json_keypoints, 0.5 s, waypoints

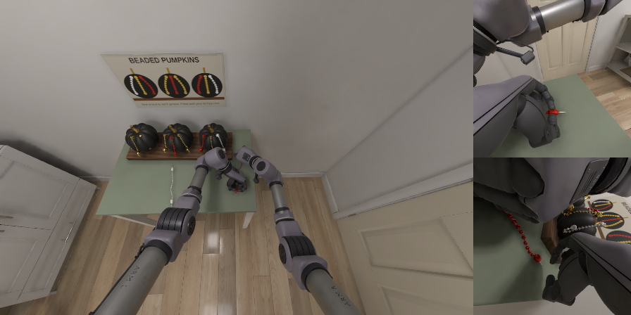R 676 -44 848, 67 -13 -73, 33 93 15, 11, tips 16 29 109, 22 65 109, 5 43 74, -11 40 66, -27 38 59. L 479 -1 816, -47 7 -88, -6 99 11, 0, tips 16 -34 107, 22 -55 108, 5 -44 70, -11 -40 61, -27 -38 56. Base. Head 0 60. Camera 227 0 1592, 50 0 -87, 0 -100 0
{"right": {"points": [595.1, -28.9, 935.4, 670.5, -58.1, 845.4, 680.6, -29.7, 849.9], "thumb": [15.6, 28.5, 108.6], "index": [22.5, 64.6, 109.5], "middle": [5.0, 43.5, 74.3], "ring": [-11.3, 39.9, 66.1], "little": [-27.0, 37.6, 59.3]}, "left": {"points": [535.2, -8.7, 922.1, 478.7, 9.2, 817.3, 479.9, -10.8, 815.2], "thumb": [15.9, -34.1, 106.7], "index": [21.6, -54.9, 108.1], "middle": [5.0, -43.6, 69.8], "ring": [-11.4, -39.9, 61.2], "little": [-27.1, -37.8, 56.1]}, "base": [0.0, 0.0, 0.000], "head": [0.002, 1.046]}

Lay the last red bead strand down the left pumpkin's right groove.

{"right": {"points": [598.5, -36.1, 937.4, 676.2, -63.6, 848.9, 686.0, -35.2, 854.0], "thumb": [15.7, 28.4, 108.6], "index": [23.0, 65.0, 109.9], "middle": [5.0, 43.6, 74.7], "ring": [-11.5, 39.9, 66.2], "little": [-27.3, 37.5, 59.3]}, "left": {"points": [539.5, -1.0, 944.5, 489.2, 14.6, 836.2, 489.4, -5.4, 835.0], "thumb": [16.2, -41.7, 105.1], "index": [20.6, -48.0, 105.4], "middle": [5.0, -43.7, 64.1], "ring": [-11.5, -41.4, 56.6], "little": [-27.2, -38.3, 53.1]}, "base": [0.1, -0.1, 0.000]}
